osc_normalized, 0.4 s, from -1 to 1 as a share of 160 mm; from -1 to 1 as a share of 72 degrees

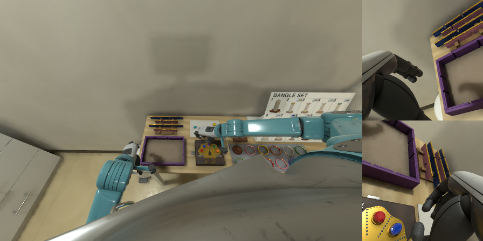R 336 -236 872, 0 0 -100, 79 61 1, 11, tips 17 28 106, 17 66 108, 7 44 74. L 319 97 951, 0 0 -100, -100 0 0, 96, tips 15 12 123, 21 -106 124, 4 -106 125. Base. Camera 100 -24 1482, 54 -19 -82, -33 -94 0

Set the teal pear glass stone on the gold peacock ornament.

[0.454, -0.061, -0.001, 0.005, -0.017, -0.341, 0.76, 0.000, 0.000, 0.000, 0.000, 0.000, 0.000, 0.000, 0.000, 0.000, 0.000, 0.000, 0.000, 0.000, 0.000, 0.000, -1.00, 0.000, 0.000, 0.000, 0.000, 0.000, 0.000, 0.000, 0.000, 0.000, 0.000, 0.000, 0.000]
